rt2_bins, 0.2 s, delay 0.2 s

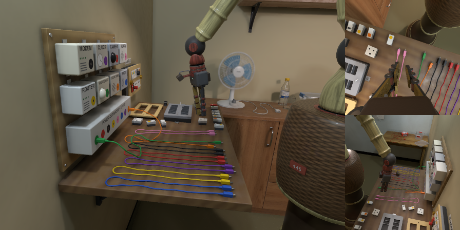R 355 -388 116, -20 3 -98, 13 99 0, 18. Base. Camera 859 451 405, -38 -87 -31, -92 38 4

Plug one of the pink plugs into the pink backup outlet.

0 119 132 113 128 128 121 221 128 128 128
